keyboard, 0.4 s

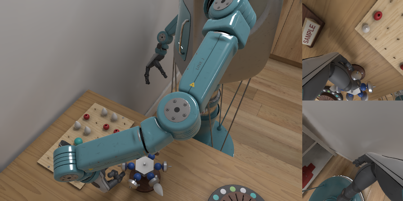R 29 1036 1094, 24 61 -75, -81 56 20, 96, tips 15 -12 123, 21 106 124, 4 106 125. L -88 756 415, 61 41 67, 3 -87 50, 20, tips 15 -24 124, 15 -73 125, 7 -45 63. Base. Camera 1598, 0 74 67, 100 0 0

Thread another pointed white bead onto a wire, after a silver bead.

L> a20 r12 w7 k2 j7 z3 thumb 0 3 0 middle 0 1 9
